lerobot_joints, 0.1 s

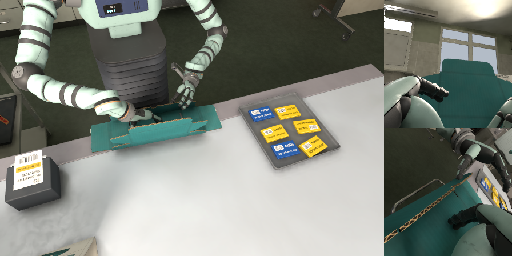R joints 60 37 -51 88 102 -72 -23, 512 -36 793, 7 2 -100, -1 100 2, 81, tips 13 -9 103, 18 89 104, 4 90 105. L joints 14 37 -34 115 116 17 -47, 489 83 860, 49 -80 -34, -77 -21 -60, 81, tips 9 5 103, 18 -88 105, 3 -90 105. Torso joints 195. Base. Camera 1071 -92 1541, -55 23 -81, 34 94 3
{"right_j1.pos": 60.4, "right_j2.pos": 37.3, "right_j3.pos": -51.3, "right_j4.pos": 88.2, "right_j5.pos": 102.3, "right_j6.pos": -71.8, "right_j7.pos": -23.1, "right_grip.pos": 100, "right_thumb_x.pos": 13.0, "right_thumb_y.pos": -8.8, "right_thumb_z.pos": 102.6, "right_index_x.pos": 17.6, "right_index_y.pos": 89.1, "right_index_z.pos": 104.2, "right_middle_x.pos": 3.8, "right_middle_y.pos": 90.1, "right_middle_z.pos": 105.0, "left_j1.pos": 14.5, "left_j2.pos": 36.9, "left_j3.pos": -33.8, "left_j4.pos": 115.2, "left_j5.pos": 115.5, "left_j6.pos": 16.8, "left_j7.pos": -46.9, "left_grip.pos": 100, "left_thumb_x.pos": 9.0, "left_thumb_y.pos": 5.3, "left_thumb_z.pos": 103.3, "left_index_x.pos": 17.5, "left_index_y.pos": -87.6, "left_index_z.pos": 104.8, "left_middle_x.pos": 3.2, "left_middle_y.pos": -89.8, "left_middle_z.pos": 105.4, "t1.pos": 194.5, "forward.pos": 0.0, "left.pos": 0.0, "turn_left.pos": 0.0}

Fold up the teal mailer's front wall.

{"right_j1.pos": 60.3, "right_j2.pos": 37.1, "right_j3.pos": -51.8, "right_j4.pos": 87.7, "right_j5.pos": 101.5, "right_j6.pos": -71.9, "right_j7.pos": -22.9, "right_grip.pos": 87, "right_thumb_x.pos": 15.8, "right_thumb_y.pos": -6.0, "right_thumb_z.pos": 103.3, "right_index_x.pos": 17.6, "right_index_y.pos": 89.3, "right_index_z.pos": 104.5, "right_middle_x.pos": 3.5, "right_middle_y.pos": 80.0, "right_middle_z.pos": 107.0, "left_j1.pos": 9.6, "left_j2.pos": 37.1, "left_j3.pos": -32.9, "left_j4.pos": 119.5, "left_j5.pos": 114.5, "left_j6.pos": 16.6, "left_j7.pos": -48.6, "left_grip.pos": 99, "left_thumb_x.pos": 6.9, "left_thumb_y.pos": 4.1, "left_thumb_z.pos": 103.2, "left_index_x.pos": 17.5, "left_index_y.pos": -88.3, "left_index_z.pos": 104.7, "left_middle_x.pos": 2.6, "left_middle_y.pos": -89.5, "left_middle_z.pos": 105.3, "t1.pos": 193.5, "forward.pos": -0.1, "left.pos": 0.1, "turn_left.pos": 0.0}
